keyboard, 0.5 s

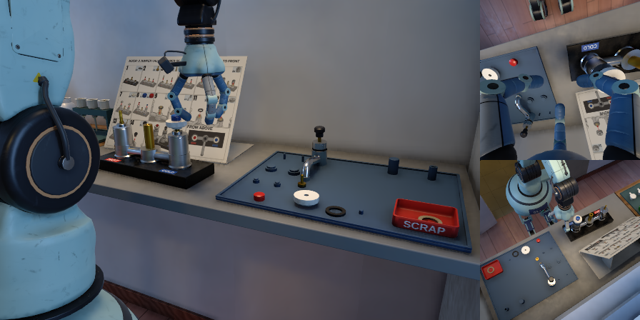R -78 155 731, 1 100 0, -33 1 94, 57, tips 0 -36 138, 32 18 138, -32 18 138. Base. Camera 308, -1 32 95, 100 2 0

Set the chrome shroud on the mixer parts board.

> a95 r38 w57 q5 x1
